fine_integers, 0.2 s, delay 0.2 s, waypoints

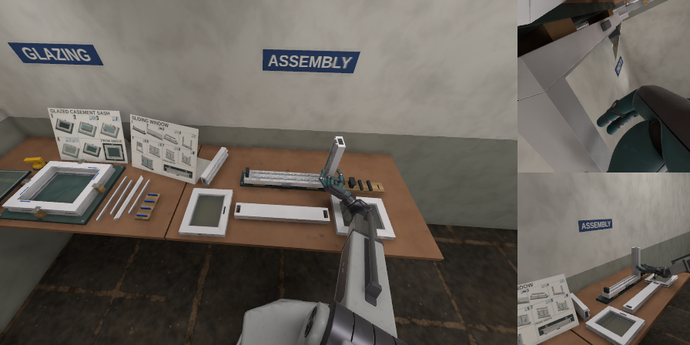R 705 -107 159, 89 9 45, -9 100 -1, 56, tips 15 12 122, 24 83 123, 6 83 123, -9 32 78, -18 32 70. Base. Head 5 48. Camera 32 177 873, 67 6 -74, 9 -100 0
70523,-10748,15912,-595,11010,747,5608,1482,1175,12234,2406,8289,12319,639,8277,12276,-856,3167,7823,-1820,3206,7006,0,0,0,852,8378

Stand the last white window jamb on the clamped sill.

69443,-10909,15419,-594,11011,746,5613,1486,1233,12235,2403,8311,12318,633,8266,12275,-856,3158,7794,-1794,3213,7040,-16,48,0,845,8374
